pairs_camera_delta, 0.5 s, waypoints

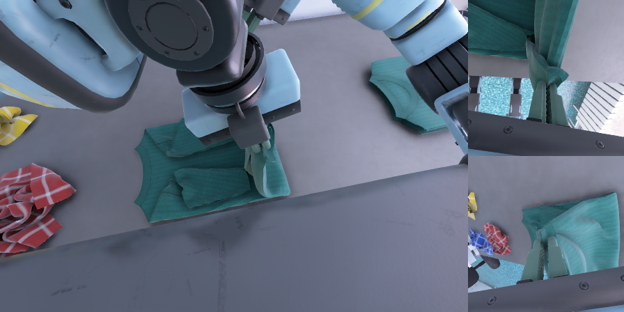R 0 -220 403, -50 48 72, 84 7 53, 8. L 37 -21 301, 31 38 87, 93 -32 -19, 3. Base. Head -12 63. Camera 1252, 0 -45 -89

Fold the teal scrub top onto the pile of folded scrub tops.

R: position x=-50 y=+30 z=+36 rotation rx=+0.5 ry=+1.0 rz=-0.5 grip=-1 | L: position x=-50 y=+31 z=+36 rotation rx=+0.1 ry=+0.6 rz=-0.4 grip=-3 | base forward=+0 left=+0 turn_left=+0.0
